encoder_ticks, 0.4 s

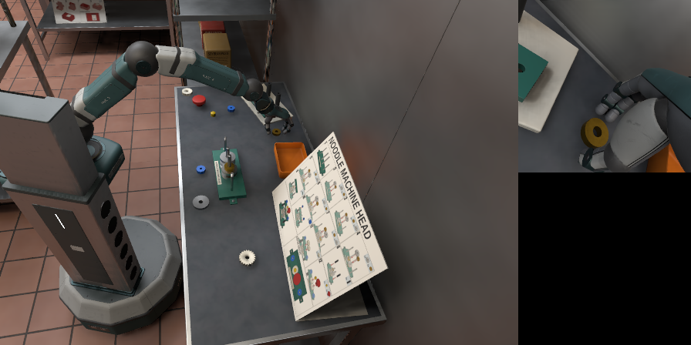R joints 67 42 76 25 0, 343 -638 15, 0 0 -100, 39 -92 0, 47, tips 15 16 125, 24 77 126, 7 78 125. Torso joints 505. Base. Camera -693 -677 883, 68 6 -73, 16 -98 7
2814,2523,2917,2330,2047,47,15,16,125,24,77,126,7,78,125,505,0,0,2048

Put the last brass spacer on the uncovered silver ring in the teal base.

2813,2524,2917,2328,2048,22,15,29,125,24,64,126,7,65,125,505,0,0,2048
